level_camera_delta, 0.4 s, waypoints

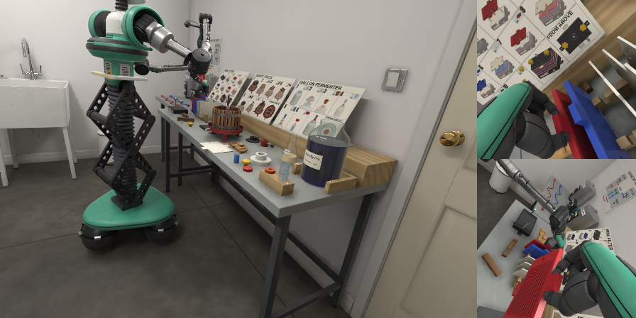R -227 -26 1645, 12 99 5, -33 -1 94, 13, tips 15 27 125, 16 66 125, 6 45 62, -10 43 56, -22 41 51. L -250 245 1952, -6 99 11, -86 0 -51, 13, tips 15 -26 124, 15 -64 125, 7 -45 63, -10 -43 56, -22 -42 51. Base. Camera 1184, 4 35 94, 99 -10 0

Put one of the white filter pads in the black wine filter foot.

R500500500500500500487t505537484i506464482m500500500r500500500l500500500 L500504500499500499487t502472490i505529487r500500501l500500500 B500500500
